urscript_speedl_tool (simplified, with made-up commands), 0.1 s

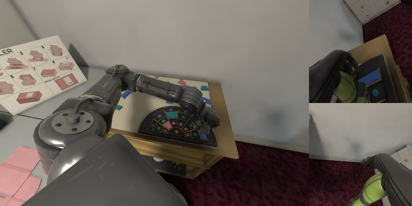R 495 281 134, 0 100 0, 70 0 72, 96, tips 15 -12 123, 21 106 124, 4 106 125, -13 107 122, -28 104 102. L 222 482 266, 0 100 0, -99 0 -11, 17, tips 17 -25 106, 17 -70 108, 6 -43 73, -10 -41 61, -22 -41 57. Base. Head 44 49. Camera 537, 0 75 66, 100 0 0

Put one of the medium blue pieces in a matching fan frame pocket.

right: speedl(in_tool([0.000, 0.000, 0.000, 0.00, 0.00, 0.00]), a=5)
right: rq_move(0)
right: set_thumb([0.000, 0.000, 0.000])
right: set_index([0.000, 0.000, 0.000])
right: set_middle([0.000, 0.000, 0.000])
right: set_ring([0.000, 0.000, 0.000])
right: set_little([0.000, 0.000, 0.000])
left: speedl(in_tool([-0.171, -0.095, -0.031, -0.01, 0.00, -0.79]), a=5)
left: rq_move(202)
left: set_thumb([0.000, 0.000, 0.000])
left: set_index([0.000, 0.000, 0.000])
left: set_middle([0.000, 0.000, 0.000])
left: set_ring([0.000, 0.000, 0.000])
left: set_little([0.000, 0.000, 0.000])
set_base([0.000, 0.000, 0.00])
set_head([0.00, 0.00])
